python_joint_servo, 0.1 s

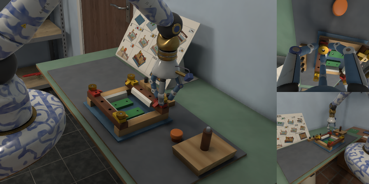R joints 26 35 17 99 -12 46 -166, 531 -106 102, 2 2 -100, -95 31 -1, 35, tips 0 -25 147, 22 13 147, -22 13 147. Torso joints 580. Base. Camera 1 -744 609, 48 71 -51, 84 -54 3
arm.servo_j([0.461, 0.615, 0.302, 1.734, -0.207, 0.810, -2.891])
arm.gripper.move(0.035)
arm.move_thumb(0.000, -0.025, 0.147)
arm.move_index(0.022, 0.013, 0.147)
arm.move_middle(-0.022, 0.013, 0.147)
torso.move(0.580)
base.move(0.000, 0.000, 0.000)

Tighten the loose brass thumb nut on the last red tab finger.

arm.servo_j([0.461, 0.616, 0.302, 1.733, -0.205, 0.812, -2.890])
arm.move_index(0.021, 0.014, 0.147)
arm.move_middle(-0.022, 0.013, 0.146)
